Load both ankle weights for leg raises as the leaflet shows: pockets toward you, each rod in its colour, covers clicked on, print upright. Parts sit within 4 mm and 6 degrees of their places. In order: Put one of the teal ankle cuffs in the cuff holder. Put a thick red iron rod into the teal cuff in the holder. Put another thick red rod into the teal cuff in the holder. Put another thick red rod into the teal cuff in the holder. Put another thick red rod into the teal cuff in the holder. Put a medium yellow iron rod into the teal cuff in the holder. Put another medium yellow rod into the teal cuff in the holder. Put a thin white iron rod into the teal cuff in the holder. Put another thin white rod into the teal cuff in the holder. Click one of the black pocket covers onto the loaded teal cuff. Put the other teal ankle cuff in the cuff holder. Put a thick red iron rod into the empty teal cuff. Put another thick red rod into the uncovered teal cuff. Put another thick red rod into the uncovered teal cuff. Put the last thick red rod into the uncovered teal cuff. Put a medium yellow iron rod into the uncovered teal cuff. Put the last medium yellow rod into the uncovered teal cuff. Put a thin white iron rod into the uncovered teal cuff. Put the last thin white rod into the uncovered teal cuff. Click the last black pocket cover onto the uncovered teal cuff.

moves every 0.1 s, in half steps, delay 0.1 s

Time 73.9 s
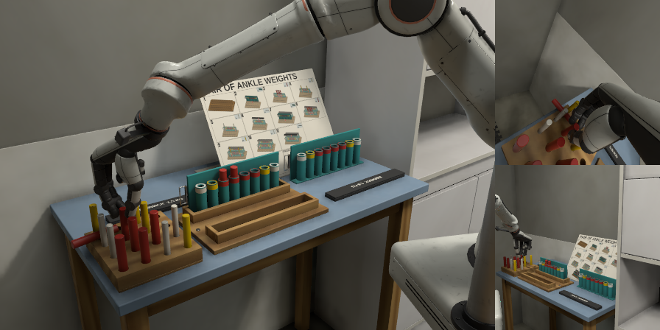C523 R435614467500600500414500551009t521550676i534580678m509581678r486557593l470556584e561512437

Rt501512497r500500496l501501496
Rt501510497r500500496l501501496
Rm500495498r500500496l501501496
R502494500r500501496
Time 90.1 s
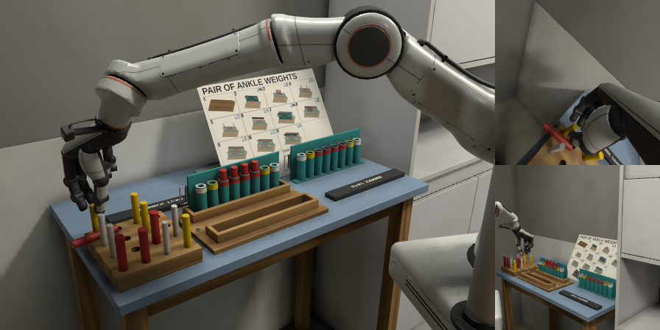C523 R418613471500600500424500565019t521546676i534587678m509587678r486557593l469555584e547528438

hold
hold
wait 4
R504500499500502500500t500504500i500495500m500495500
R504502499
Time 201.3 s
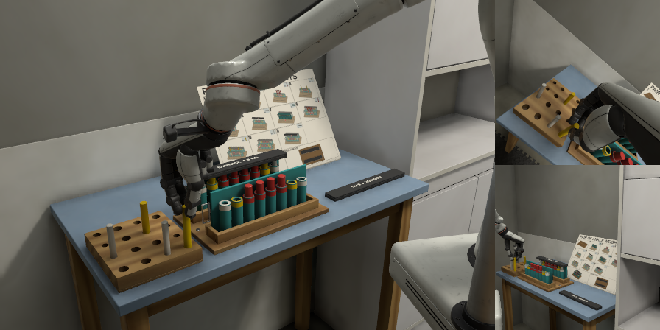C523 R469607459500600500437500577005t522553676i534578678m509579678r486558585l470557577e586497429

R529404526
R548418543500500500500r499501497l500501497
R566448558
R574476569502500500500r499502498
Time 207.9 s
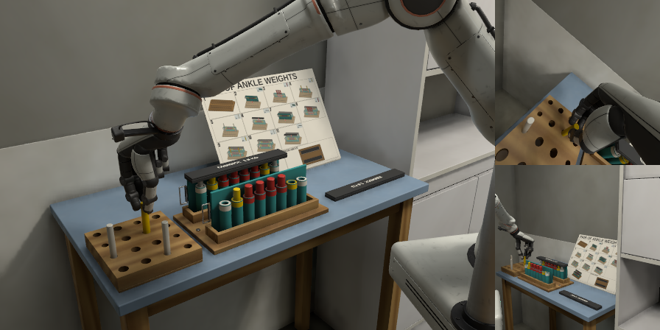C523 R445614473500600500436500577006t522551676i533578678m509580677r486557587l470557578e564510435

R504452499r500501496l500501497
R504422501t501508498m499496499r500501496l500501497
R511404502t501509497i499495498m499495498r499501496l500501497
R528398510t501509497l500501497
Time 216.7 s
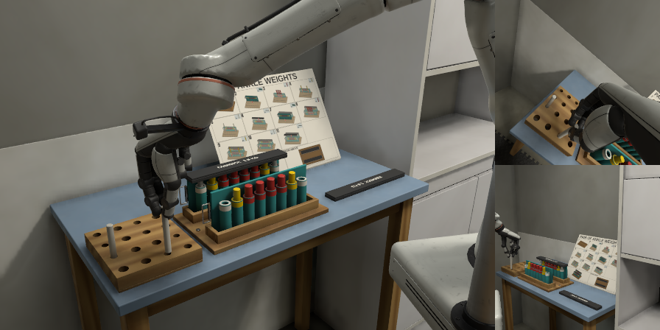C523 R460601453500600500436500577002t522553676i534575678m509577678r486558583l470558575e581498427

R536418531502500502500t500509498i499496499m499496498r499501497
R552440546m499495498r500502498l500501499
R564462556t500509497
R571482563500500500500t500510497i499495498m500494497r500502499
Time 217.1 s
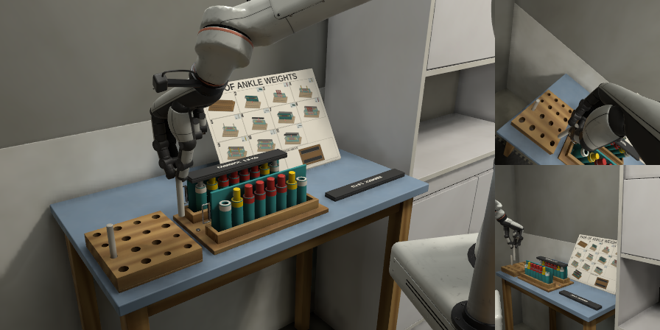C523 R470588462499600501436499577001t522554676i534575678m508577678r486560580l469560572e595493429

R571494561502500502500
R571500559
R561502553502500500500
R545508537502500500500
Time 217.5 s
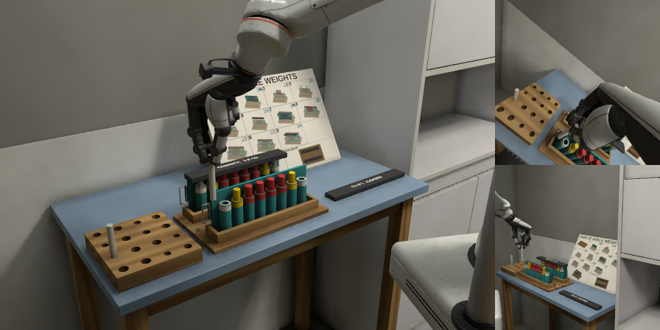C523 R483587474498600502436497577000t522554676i534575678m509577678r486560579l469560572e604491429

R526514520
R509510507
R502502502
hold
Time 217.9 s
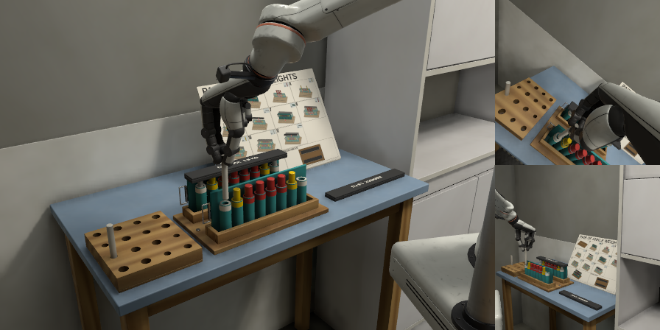C523 R488590478498600502436497577000t522554676i534575678m509577678r486560579l469560572e608491429

hold
R500502502
R499508504
R499510504
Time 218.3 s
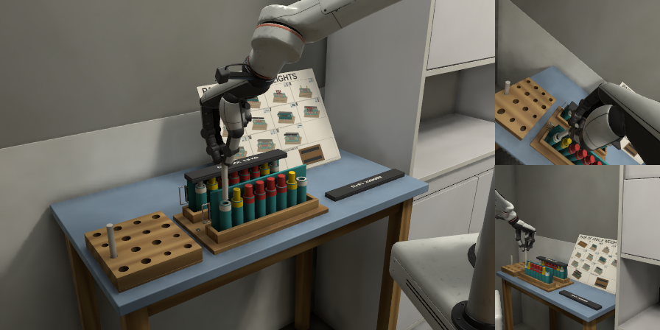C523 R487590478498600502436497577000t522554676i534575678m509577678r486560579l469560572e608491429

R502510502
R504516499
R502524500
R502538498502500502500
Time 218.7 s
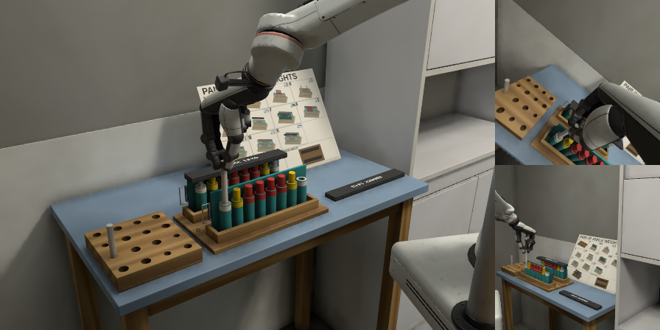C523 R487595479498600502436497577000t522554676i534575678m509577678r486560579l469560572e606491430

R504548497
R504548497
R504540499
R502520500
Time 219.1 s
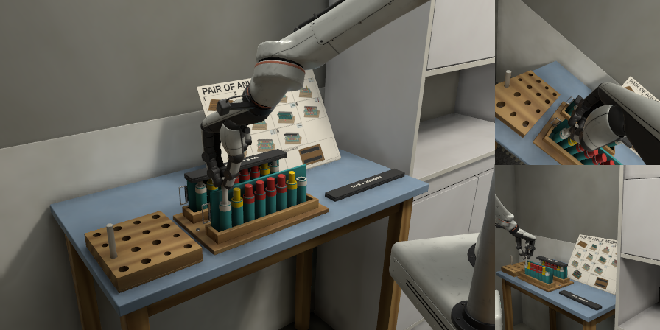C523 R487604478497600503436496577000t522554676i534575678m509577678r486560579l469560572e602492430

R502504500
hold
hold
Rt500505499i499498500m500497499
R502496500t500501500i500499500m500499500
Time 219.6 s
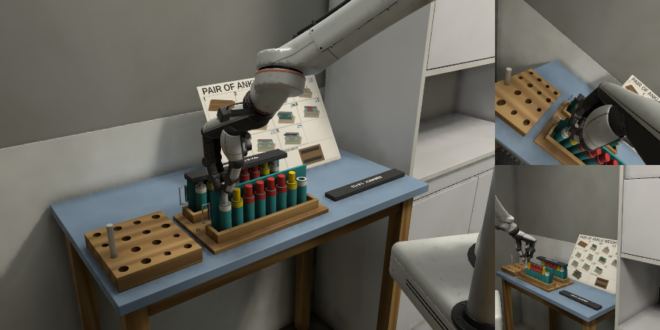C523 R487606478497600503436496577000t522554676i534575678m509577678r486560579l469560572e601492431

Rt500499500i500501500m500501500
R500494500t500498499i500502499m500502499
R489490494i500503499m500502499
R473486486t500497500i500503500m500503500
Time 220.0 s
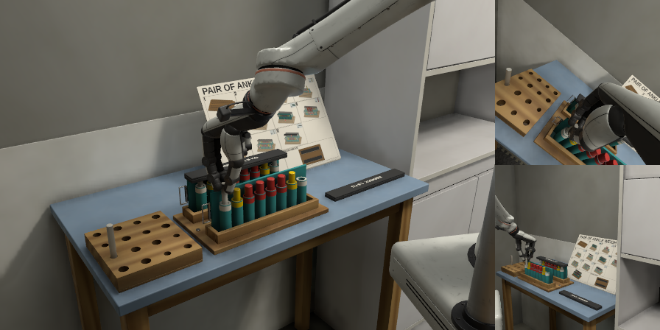C523 R487605478497600503436496577005t522552676i534577678m509579678r486560579l469560572e601492431

R451488474t500494500i500508500m500507500r500500504l501497503
R431492463498500498500t500496501i500507501r500498505l500498504
R420496457m500504500r500497510l501497508
R416498455l500499505
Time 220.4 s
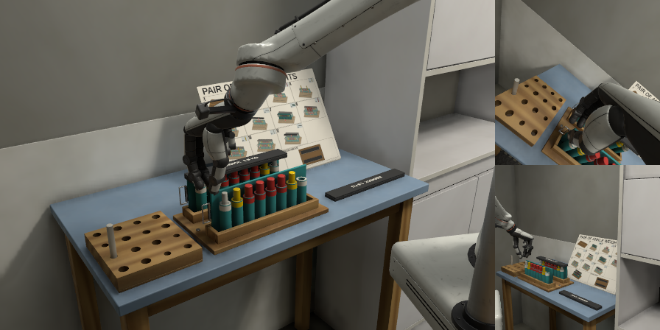C523 R474603472498600502436497577017t522547676i534584678m509586677r486559584l469557576e590495431

R416498455498500500500i499501500r500500505
R416496457498500500500r500500503l501500502
R416498457r500500503l501500502
R417500455498500500500r500500503l501500502
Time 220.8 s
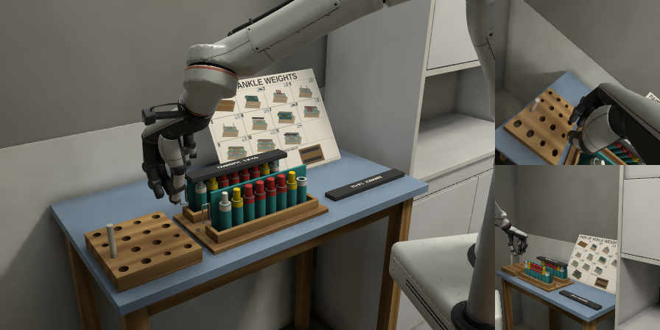C523 R458603463499600502436498577017t522547677i533585678m509586678r486558590l469556580e579500430

R420502457r500500502l500500503
R422506460
R436520466
R453534475498500502500l501499501
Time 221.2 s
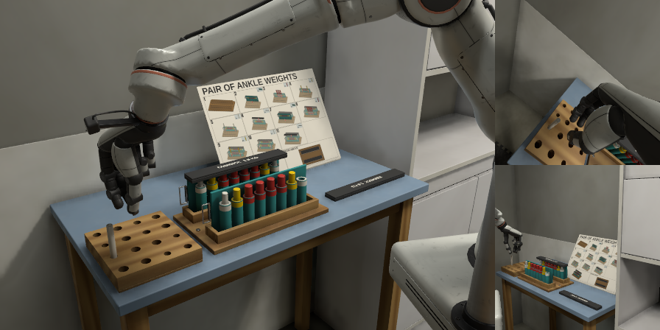C523 R440604453500600501437500577017t522547677i533586678m509586678r486558593l469556584e564510428

R476540488
R493534497
R502518502
hold
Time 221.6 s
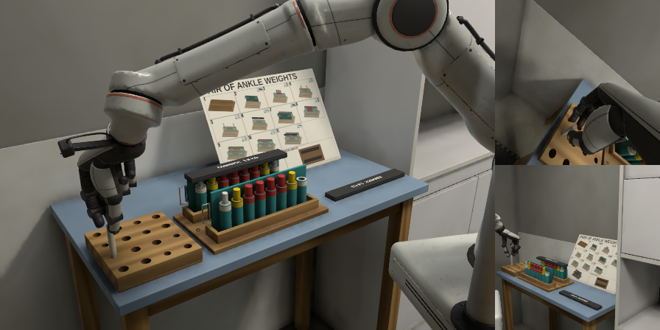C523 R433612449500600500437500577017t522547677i533586678m509586678r486557594l470555585e557516427

hold
hold
R504500499t499505500i500495500m500496500
R504502499
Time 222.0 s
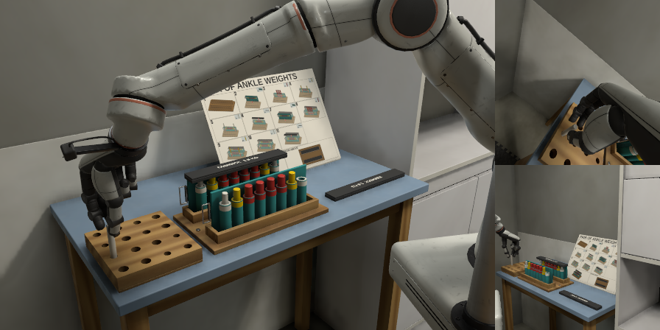C523 R433613450500600500437500577016t522548677i533585678m509585678r486557594l470555585e557516427

R504504499t500505500i500495500m500496500
R504504499t500505500i500495500m500496500
Rt500505500i500495500m500496500
Rt500505500i500494500m500495500
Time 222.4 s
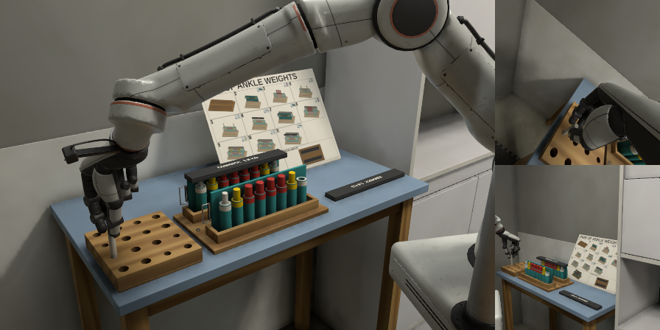C523 R433614449500600500437500577005t521554677i534579678m509580678r486557594l470555585e557516427

Rt500503499i500498499m500499499
Rt501507497i499497498m500498498r500500497l500501497
Rt501511495i499496497m500496497r500500496l501500496
Rt501511496r500500496l501501496
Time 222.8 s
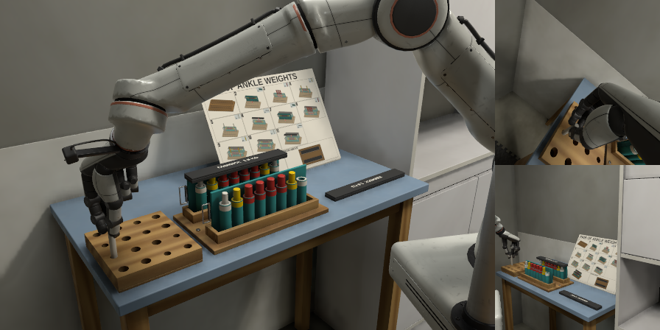C523 R433614449500600500437500577002t521556676i534577678m509580677r486557591l470556582e557516427

Rm500495498r500500496l501501496
R502494502r500500496l501501496
R502478500r500500496
R502456500r499501496l500501497
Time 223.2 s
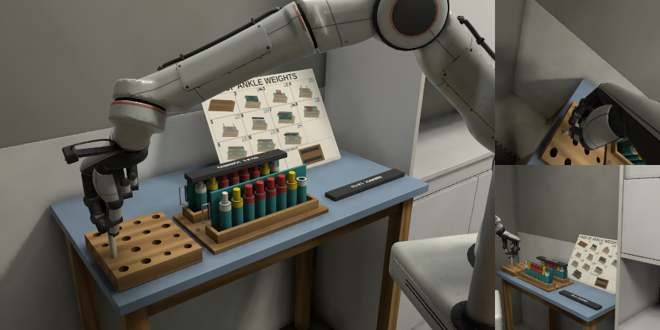C523 R433612450500600500437500577001t522556676i534577677m509580677r486557586l471557578e557515427

R504428501r499501496l500500497
R509408505r500501496l500501497
R520402513
R536408520m499494498r500502498l500501498
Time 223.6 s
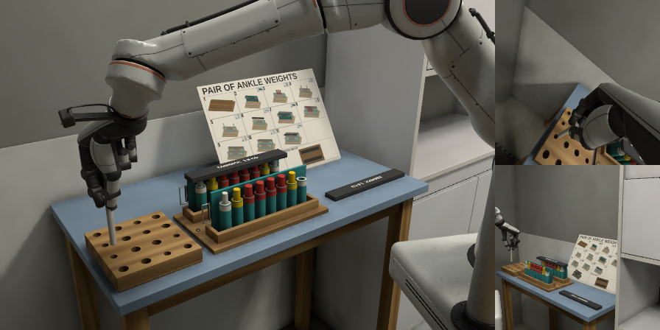C523 R434597450499600500437499577001t522556676i534577677m509580677r486558582l470558574e561512427

R556424533
R572442543r499502498l500501499
R583468547
R587484550502500500500
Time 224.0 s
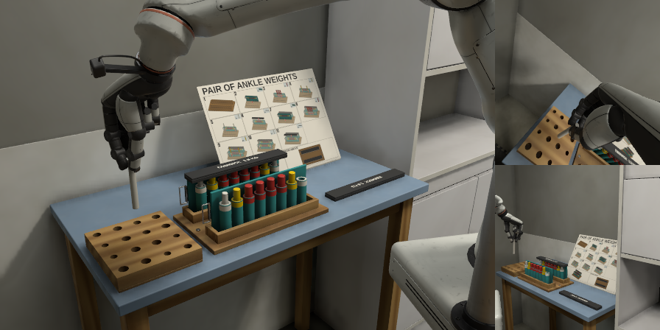C523 R450582459499600500436499577000t522556676i534576677m508579678r486560580l469559573e577500429

R590496552
R590498552
R590498552
R590498552
